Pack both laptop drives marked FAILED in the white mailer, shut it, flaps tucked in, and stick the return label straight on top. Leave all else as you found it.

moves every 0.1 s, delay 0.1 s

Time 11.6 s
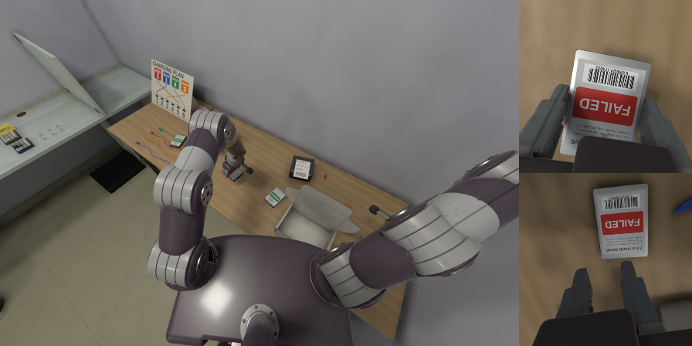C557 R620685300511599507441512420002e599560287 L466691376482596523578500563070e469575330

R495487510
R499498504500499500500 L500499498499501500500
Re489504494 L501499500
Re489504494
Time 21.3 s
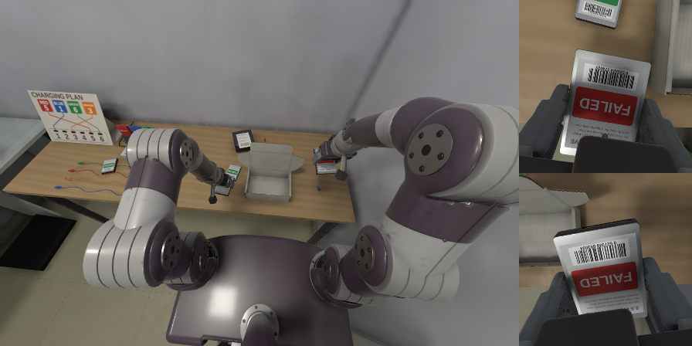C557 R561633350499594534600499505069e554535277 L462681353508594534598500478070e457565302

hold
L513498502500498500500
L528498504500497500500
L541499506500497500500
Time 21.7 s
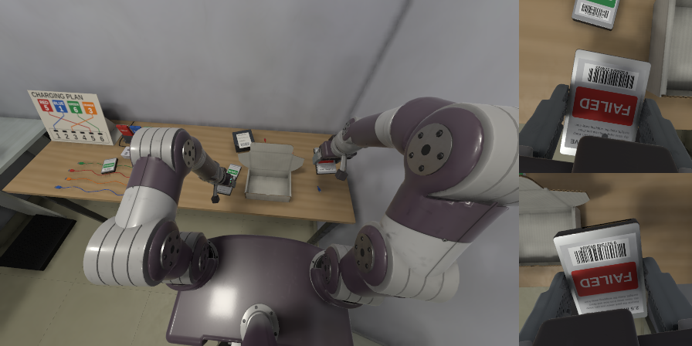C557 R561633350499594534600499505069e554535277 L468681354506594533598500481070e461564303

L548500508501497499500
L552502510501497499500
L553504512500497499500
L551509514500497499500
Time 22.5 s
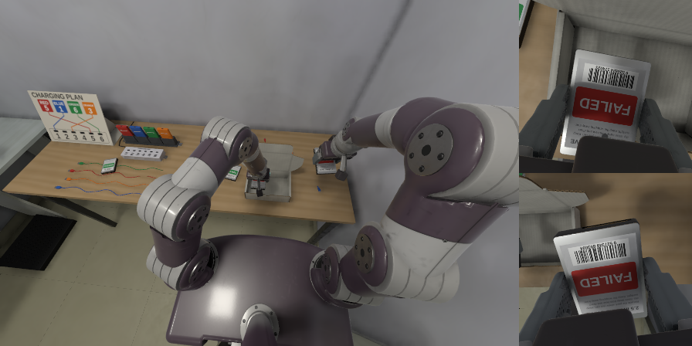C557 R561634350499594534600499505069e553535277 L504690365503594534600500491070e485574317

hold
L499498500
hold
L499501500
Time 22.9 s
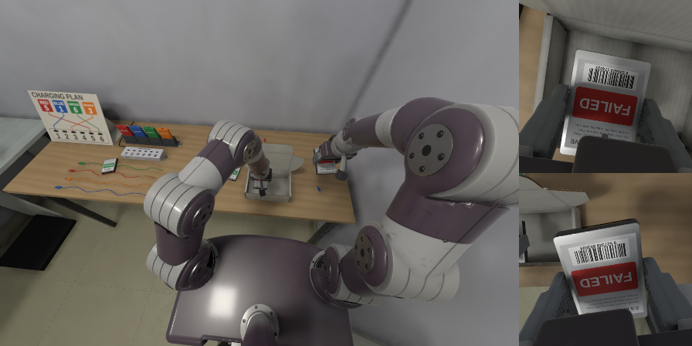C557 R561633350499594534600499505069e554535277 L505691366503594534600500491070e486575318

L500512502
L500524504500499501500
L499530504
L499530505
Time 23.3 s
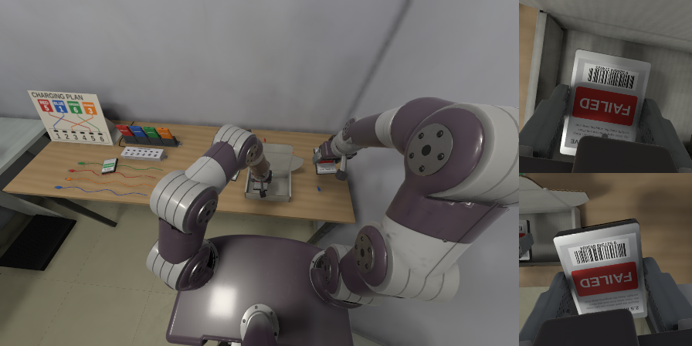C557 R561633350499594534600499505069e554535277 L505700367502594534600501492070e487584321

L495527506
Re500500501 L491523506e493526503
L493517505e494520503
Re500500500 L497512503e497515502
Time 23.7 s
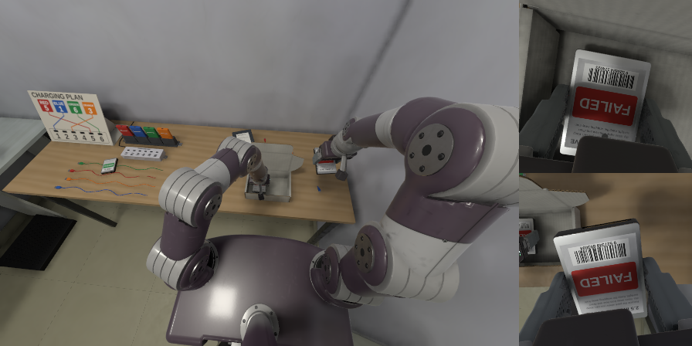C557 R561633350499594534600499505069e554535277 L502711370502594534600501492070e486594323

L498508501
L499505500500500500510
L500502499500500500508
hold
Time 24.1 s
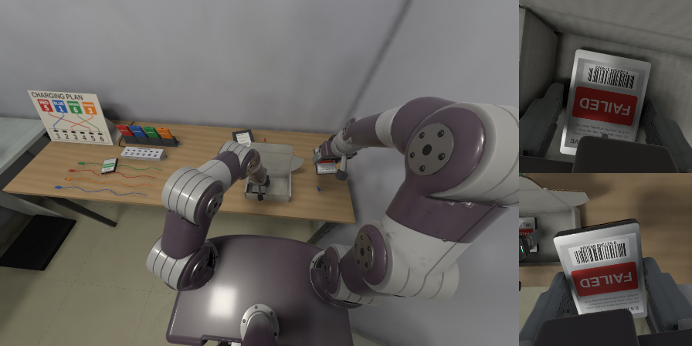C557 R561633350499594534600499505069e554535277 L502713371502594534600501492078e486597323

L499499499
hold
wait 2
L499492499
L499484499
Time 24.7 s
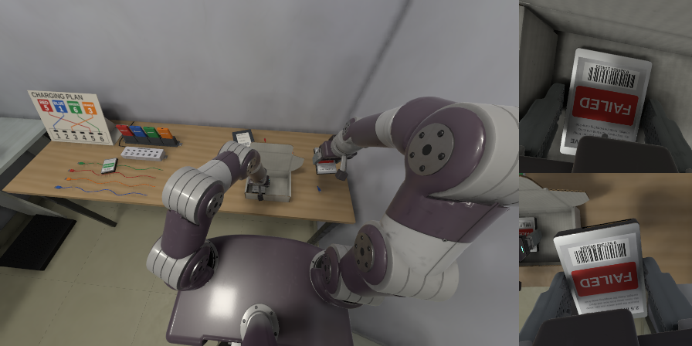C557 R561633350499594534600499505069e554535277 L502712371502594534600501492078e486596323

L500472499
R497500499 L499463499501502502500
R488511501497501500500 L496459501507509512500
R478525503494503501500 L492458502514517521500
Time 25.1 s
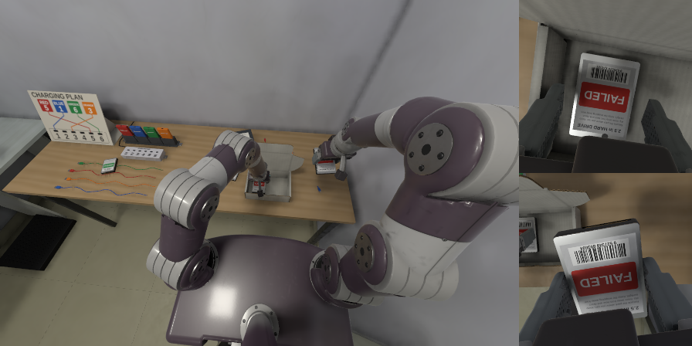C557 R559635350499595532600499505069e553535279 L501698371498592538599508486078e486584320

R468537506493503501500 L489451503519520521500
R461545508493503501500 L488443503520519515500
R458548509493503501500 L487438502519516508500
R459549510493503501500 L485438502517514503497
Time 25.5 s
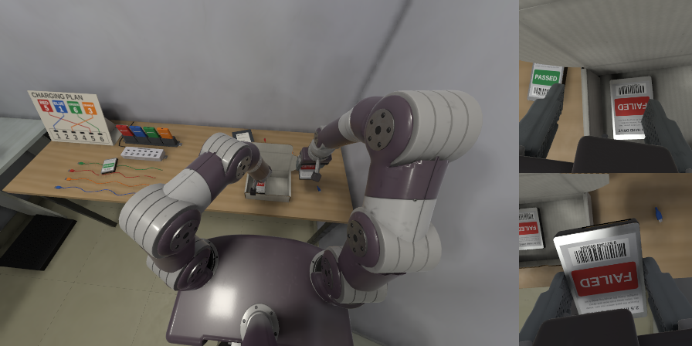C557 R545654354500598521600500500069e548544297 L497675372493577563587535467078e480572304

R460549511493503501500 L484438502516512498500
R462550511493503501500e486521525 L484439502515511495494e467471464
R465551512493503502500e476545538 L482439502514510494500e474463478
R468552513492503501500 L481441502513510493494
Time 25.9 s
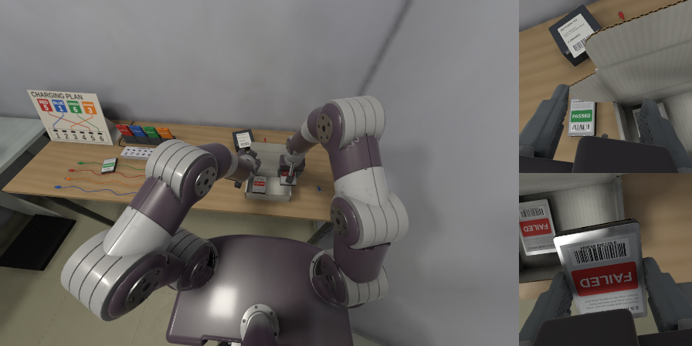C557 R529676359500600510600500495069e538561315 L490649373509561579583539461069e468559289

R476547513493503501500 L479447505511510492500
R486538511494503501500 L476458507508510493494
R493520506 L475471508504510496500
L476486510500511498494
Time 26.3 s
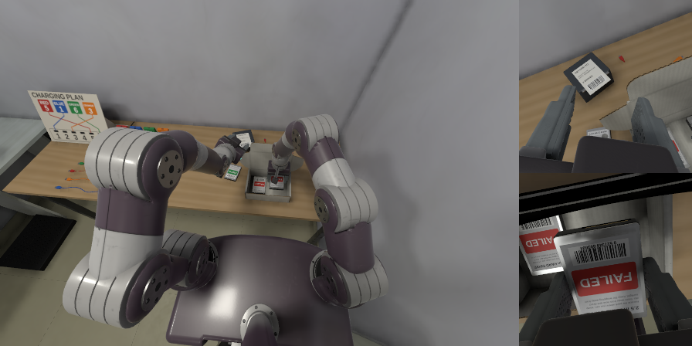C557 R522693363500600500600500491069e533578325 L480632376526550583581536453057e459549285

R500498499500500500500 L477505512496513499500
L479521514492514500493
L482536516489517500500
L485545517488520500497
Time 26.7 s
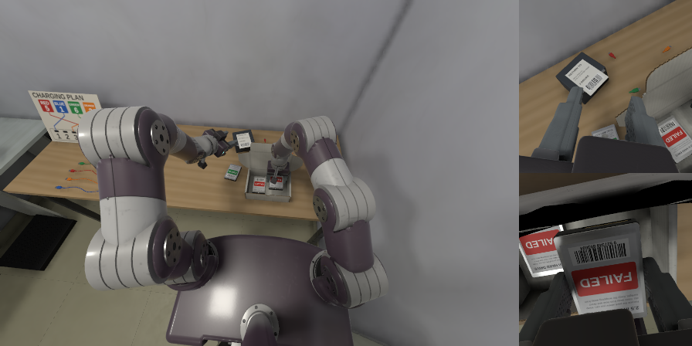C557 R522693364500600500600500491069e532578325 L471639383543557569568529433044e451551302

L490550515487523500500
L494551512487527500500
L499547509487531502500
R501499499 L503540506487534504500
